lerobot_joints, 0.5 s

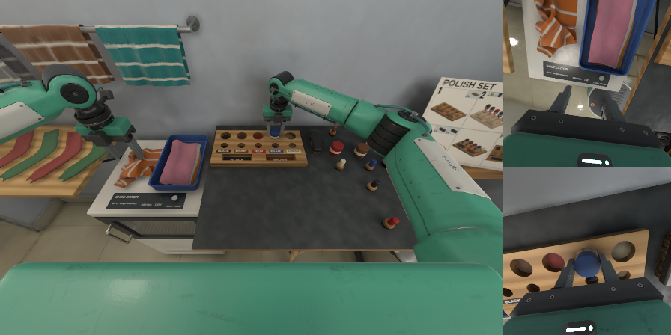R joints 81 19 -83 67 -99 90 -133, 718 -100 898, 0 0 -100, 1 -100 0, 46. L joints 93 74 -85 119 94 -97 46, 477 381 1009, 0 0 -100, 0 -100 0, 60. Torso joints 607. Base. Head 0 52. Camera 131 2 1391, 61 0 -79, 0 -100 0
{"right_j1.pos": 81.2, "right_j2.pos": 19.0, "right_j3.pos": -83.3, "right_j4.pos": 67.2, "right_j5.pos": -99.1, "right_j6.pos": 90.3, "right_j7.pos": -132.7, "right_grip.pos": 42, "left_j1.pos": 92.9, "left_j2.pos": 73.5, "left_j3.pos": -84.8, "left_j4.pos": 118.9, "left_j5.pos": 94.4, "left_j6.pos": -96.7, "left_j7.pos": 45.9, "left_grip.pos": 55, "t1.pos": 607.5, "forward.pos": 0.0, "left.pos": 0.0, "turn_left.pos": 0.0, "pan.pos": 0.1, "tilt.pos": 51.9}

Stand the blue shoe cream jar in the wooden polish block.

{"right_j1.pos": 81.0, "right_j2.pos": 19.0, "right_j3.pos": -83.4, "right_j4.pos": 67.1, "right_j5.pos": -99.2, "right_j6.pos": 90.0, "right_j7.pos": -132.8, "right_grip.pos": 53, "left_j1.pos": 92.9, "left_j2.pos": 73.5, "left_j3.pos": -84.8, "left_j4.pos": 118.8, "left_j5.pos": 94.4, "left_j6.pos": -96.7, "left_j7.pos": 45.9, "left_grip.pos": 55, "t1.pos": 607.3, "forward.pos": 0.0, "left.pos": 0.0, "turn_left.pos": 0.0, "pan.pos": 0.2, "tilt.pos": 51.9}
